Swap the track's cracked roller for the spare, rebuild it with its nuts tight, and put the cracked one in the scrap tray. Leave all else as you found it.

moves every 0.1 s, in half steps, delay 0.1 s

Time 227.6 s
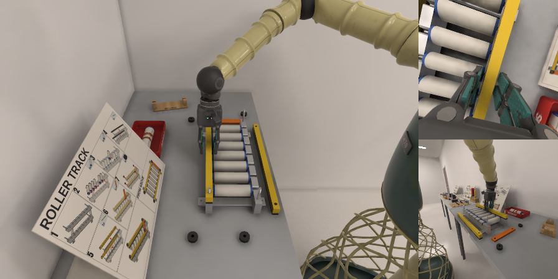C539 R504648420500598478400500498034e588549508

hold
R501472498
R504444499
R529434500e529466514
R558442500e547472526
R583464501e559478533
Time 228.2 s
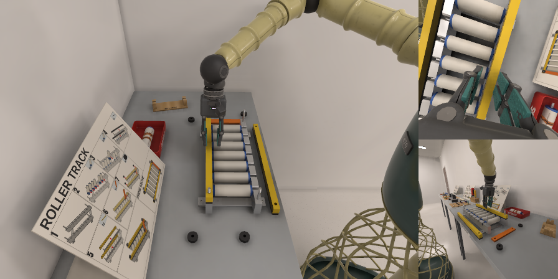C539 R506639420500598479400500498034e591544509

R599488501e566488537
R608504499e567496536
R608512499e569502536
R608520501e567510534
R601530502e560518530
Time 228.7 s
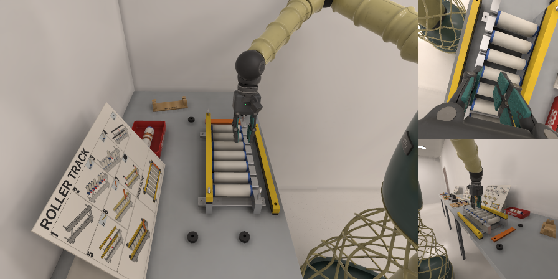C539 R535635421499598479400499498034e609541519

R587550500e545526523
R570562501e532532517
R546560500e516528511
R521550500e498522501
R506530500e494518498
